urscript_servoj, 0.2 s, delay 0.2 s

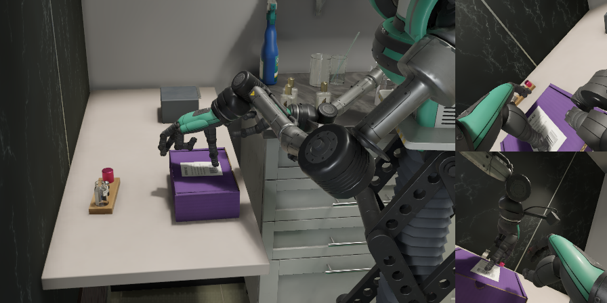R joints -17 43 -40 120 85 45 -59, 391 -123 134, 84 19 -51, 52 0 86, 19, tips 15 30 125, 23 64 126, 7 64 125, -10 40 66, -21 39 60. L joints 42 17 -70 97 4 -73 64, 483 -51 93, 16 -3 -99, -98 15 -16, 96, tips 15 12 123, 23 -106 124, 6 -106 126, -10 -40 66, -21 -39 60. Torso joints 399. Base. Camera 347 1094 660, 4 -90 -44, -100 -5 2
servoj([-0.3016, 0.7538, -0.6921, 2.0882, 1.4873, 0.7885, -1.0248]) # right
rq_move(204) # right
set_thumb([0.015, 0.030, 0.125]) # right
set_index([0.023, 0.064, 0.126]) # right
set_middle([0.007, 0.064, 0.125]) # right
set_ring([-0.010, 0.040, 0.066]) # right
set_little([-0.021, 0.039, 0.060]) # right
servoj([0.7381, 0.3045, -1.2206, 1.6856, 0.0709, -1.2690, 1.1211]) # left
rq_move(0) # left
set_thumb([0.015, 0.012, 0.123]) # left
set_index([0.023, -0.106, 0.124]) # left
set_middle([0.006, -0.106, 0.126]) # left
set_ring([-0.010, -0.040, 0.066]) # left
set_little([-0.021, -0.039, 0.060]) # left
set_torso([0.399])
set_base([0.000, 0.000, 0.0000])

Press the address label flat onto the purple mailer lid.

servoj([-0.3377, 0.9202, -0.5582, 2.1519, 1.5844, 0.7554, -0.9420]) # right
rq_move(66) # right
set_thumb([0.015, 0.002, 0.125]) # right
set_index([0.023, 0.092, 0.126]) # right
set_middle([0.007, 0.092, 0.125]) # right
servoj([0.7771, 0.4728, -1.1400, 1.8995, 0.1973, -1.3464, 1.0598]) # left
set_thumb([0.015, 0.013, 0.123]) # left
set_little([-0.021, -0.039, 0.059]) # left
set_base([0.000, 0.000, 0.0002])
